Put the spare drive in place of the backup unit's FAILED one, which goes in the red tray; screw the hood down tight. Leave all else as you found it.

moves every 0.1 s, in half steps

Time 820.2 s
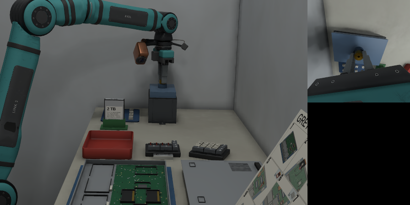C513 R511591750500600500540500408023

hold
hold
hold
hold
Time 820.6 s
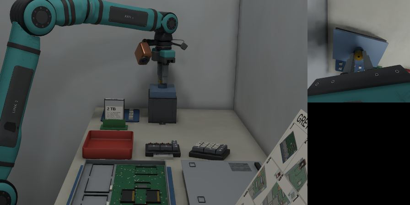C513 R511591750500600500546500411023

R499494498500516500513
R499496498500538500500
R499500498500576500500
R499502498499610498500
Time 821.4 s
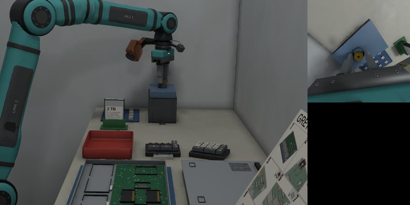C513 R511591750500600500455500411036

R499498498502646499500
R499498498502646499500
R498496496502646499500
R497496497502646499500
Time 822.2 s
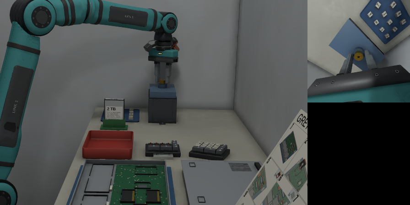C513 R511591750500600500422500562036

R499498498500648500500
R499496498500646500500
R499496498500646500500
R497496497500646500500
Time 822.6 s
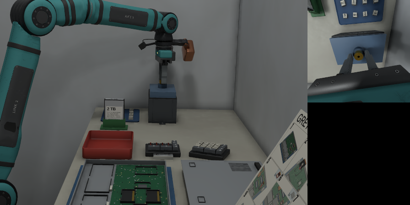C513 R512591750500600500494500600036

R497496497500646500500
R497498497499646498500
R499498498499646498500
R499498498499646498500
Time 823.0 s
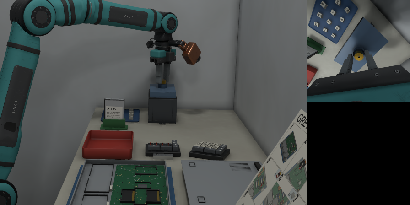C513 R511591750500600500570500572036

R499496498500646500500
R499496498500646500500
R499496498500646500500
R499498498500644500500
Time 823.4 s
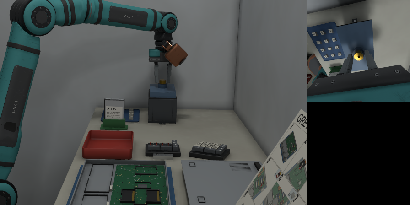C513 R511591750501600500600499497036

R499498498500636500500
R499498498500620500500
R498498496500582500500
hold
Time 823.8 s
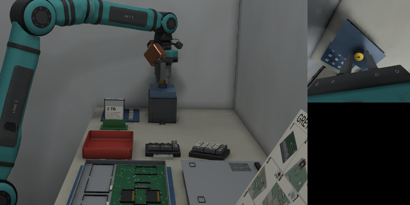C513 R511591750501600500579499439036

R497496497
R497496499501504502464
hold
hold
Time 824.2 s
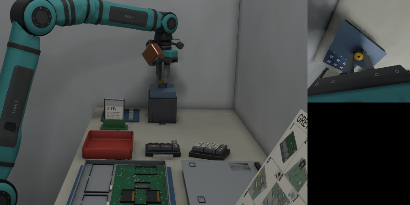C513 R511591750500600500577500436025

hold
R499496498502496499500
R499494498502482499500
R499492498500462500500
R499492498500426500500
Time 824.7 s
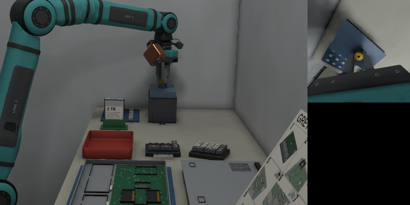C513 R511591750500600500580500440025

R499492498500392500500
R499492498500368500500
R499492498500356500500
R497492499500354500500
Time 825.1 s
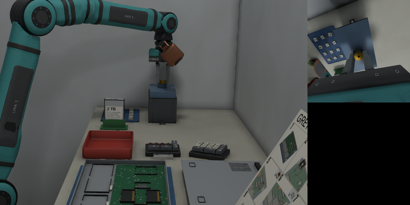C513 R511591750500600500600500495025

R497492499500354500500
R497492499500354500500
R497492499500354500500
R497492499500354500500
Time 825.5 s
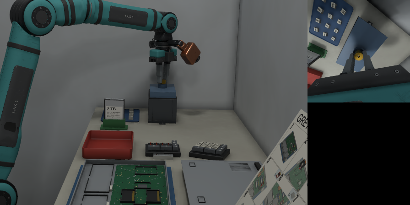C513 R511591750500600500571500570025

R497492499500354500500
R497492499500354500500
R497492497500352500500
R497492497500352500500
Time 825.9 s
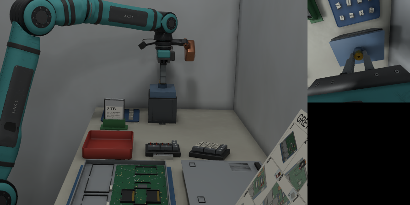C513 R512591750501600500496500600025

R497492497500354500500
R497492497500354500500
R497492497498354501500
R497492497498354501500
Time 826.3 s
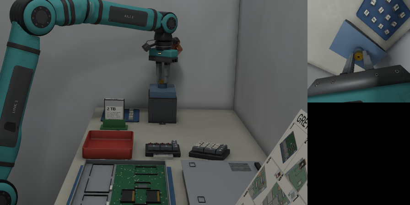C513 R511591750500600500417500555025

R498492496498354501500
R498492496500354500500
R498492496500354500500
R498492496500354500500
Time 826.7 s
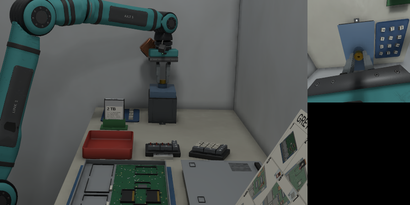C513 R511590750500600500403500476025

R498492496500354500500
R499492498499354498500
R499492498499354498500
R499492498499354498500
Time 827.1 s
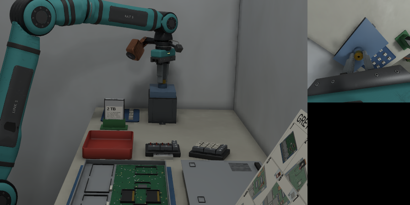C513 R511590750500600500453500412025

R499492498499354498500
R499492498499364498500
R499492498499380498500
R499492498499418498500
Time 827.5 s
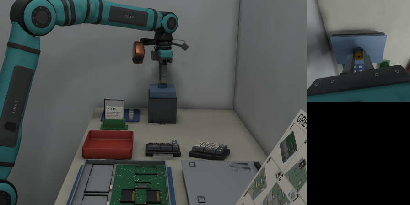C513 R511590750500600500521500402025

hold
hold
hold
hold
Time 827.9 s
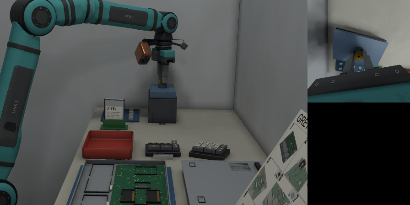C513 R511590750500600500546500411025

hold
R499496498500516500511
R499498498500536500500
R499500498500576500500
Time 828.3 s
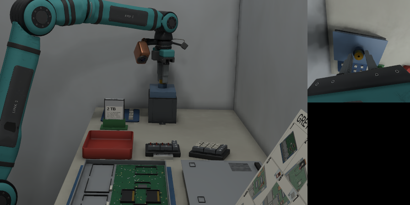C513 R511590750500600500536500407036

R499500498499608498500
R498498496499632498500
R498498496502642499500
R498498496502646499500
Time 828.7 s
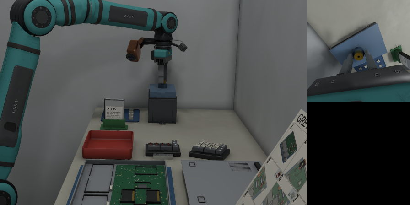C513 R511590750500600499474500403036

R499498498502646499500
R497498499502646499500
R497498499502646499500
R498496496502646499500
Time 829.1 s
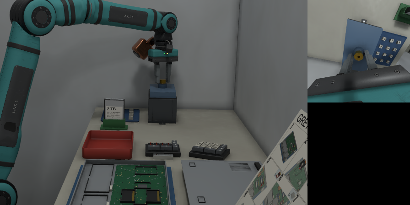C513 R511591750501600500407500464036

R498496496502646499500
R499496498502646499500
R499498498502648499500
R499498498502648499500
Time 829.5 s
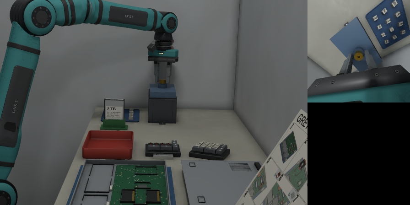C513 R511591750500600500411500545036

R499498498502646499500
R497496497500646500500
R497496497500646500500
R497496499500646500500
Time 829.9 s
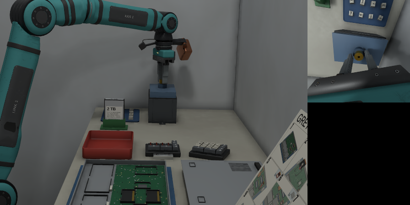C513 R511590750500600500463500593036

R499496498500646500500
R499498498500646500500
R499498498499646498500
R499498498499646498500
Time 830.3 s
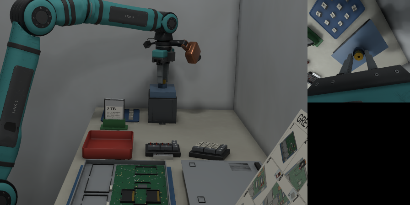C513 R511591750500600500544500590036

R497496499499646498500
R498496496500646500500
R498496496500646500500
R499498498500646500500
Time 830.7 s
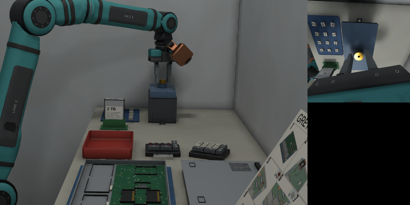C513 R511590750500600500598500517036

R499498498500644500500
R497498499500636500500
R499496498500620500500
R499496498500582500500
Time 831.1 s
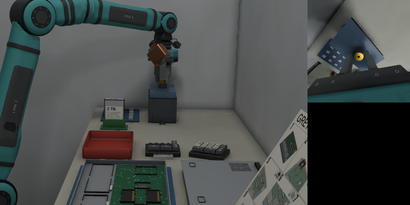C513 R511591750501600500588499452036

hold
hold
R497498497501504502464
hold
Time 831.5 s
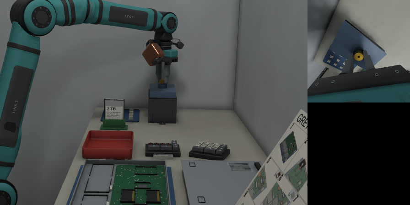C513 R511590750500600500577500436023

hold
hold
R498496496500496500500
R498494496500482500500
R498492496500462500500
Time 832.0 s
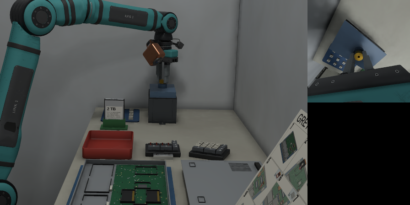C513 R511590750500600500580500440023

R499490498500426500500
R497490499500392500500
R497490499500368500500
R497490499500358500500
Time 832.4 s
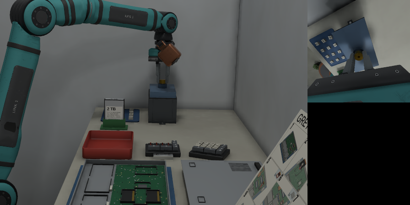C513 R511590750500600500600500495023

R498490496500354500500
R498490496500354500500
R498490496500354500500
R498492496500354500500
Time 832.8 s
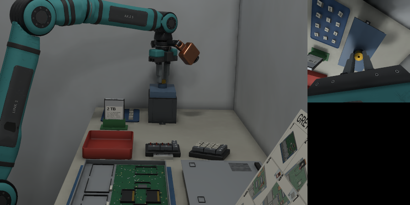C513 R511590750500600500571500570023

R499492498500354500500
R499492498500354500500
R499492498500354500500
R499492498500354500500
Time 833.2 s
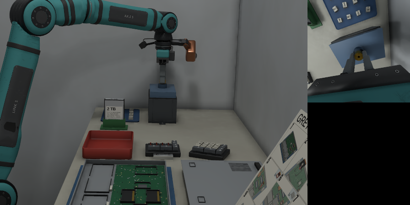C513 R511590750500600500506500600023

R499492498500354500500
R499492498500354500500
R499492498500352500500
R499492498499352498500
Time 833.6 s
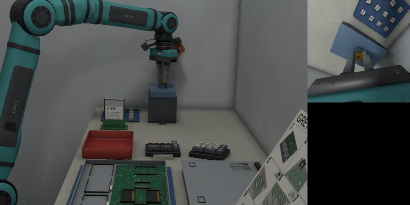C513 R511590750500600500430500572023

R499492498499354498500
R499492498499354498500
R499492498500354500500
R499492498500354500500
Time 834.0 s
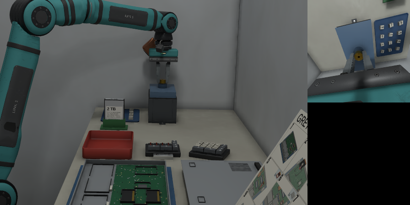C513 R511590750500600500400500496023

R499492498500354500500
R499492498499354498500
R499492498499354498500
R497492499499354498500
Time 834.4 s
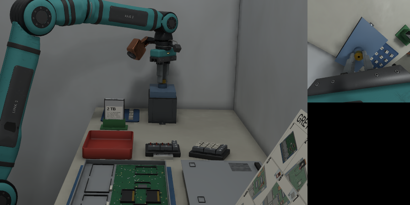C513 R511590750500600500444500417023

R497492499499354498500
R497492499499354498500
R499492498499364498500
R499492498500380500500
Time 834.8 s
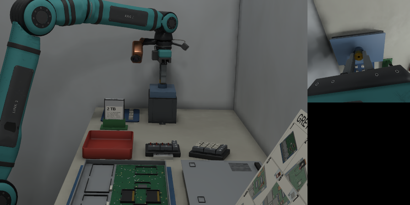C513 R511590750500600500512500401023

R499492498500418500500
hold
hold
hold
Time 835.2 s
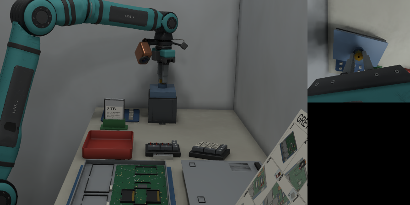C513 R511590750500600500546500411023

hold
hold
R497494499500516500513
R497496499500538500500
R498500496500576500500
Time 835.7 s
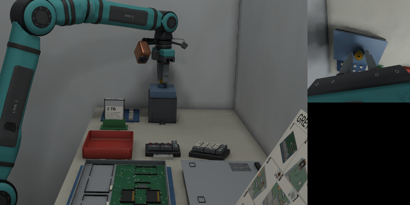C513 R511590751500600500539500408036

R498502496500608500500
R498500496502632499500
R499498498502642499500
R499498498502646499500
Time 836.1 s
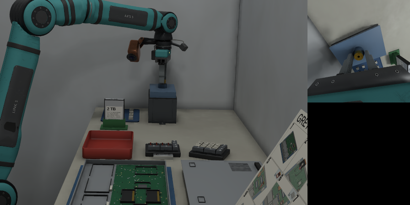C513 R511590750500600500474500403036

R499498498500646500500
R499498498500646500500
R498496496500646500500
R498496496502646499500
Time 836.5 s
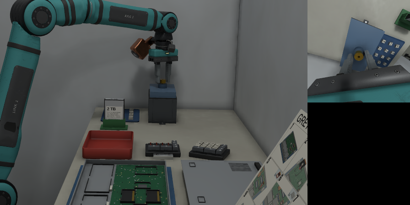C513 R511590750500600499411500454036

R498496496502640499500
R497496499502614499500
R497498499502580499500
R497498499500544500500
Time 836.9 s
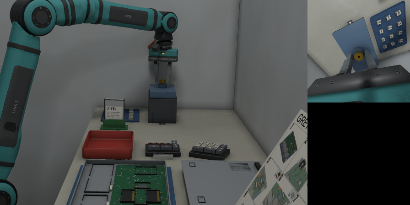C513 R511590750500600500402500521036

hold
hold
R499496498500500500464
hold
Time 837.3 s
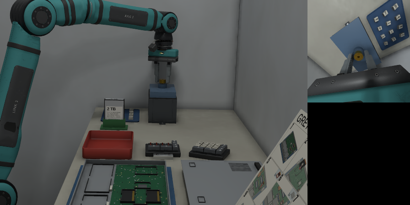C513 R511590750500600500405500530024

hold
hold
R498496496502498499500
R498494496502484499500
R498490496500464500500
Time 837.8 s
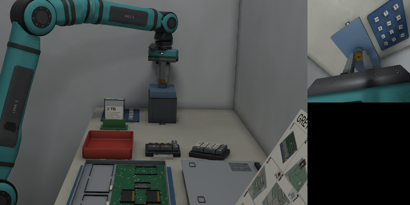C513 R511590750500600500404500528023

R499490498500426500500
R499490498500392500500
R497490499502368499500
R499490498500358500500
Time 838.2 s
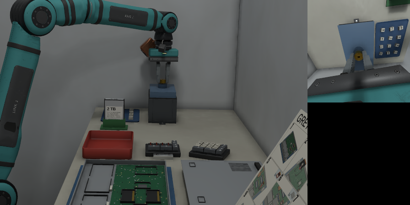C513 R511590750500600500403500476023

R499490498500354500500
R499490498500354500500
R499490498500354500500
R499490498500354500500
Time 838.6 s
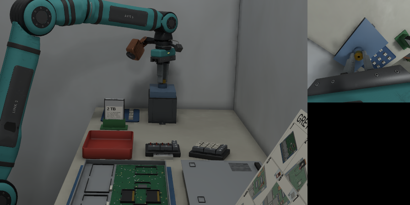C513 R511590750500600500452500412023

R498492496500354500500
R499498498500358500500
R499498498500386500500
R497498499500420500500
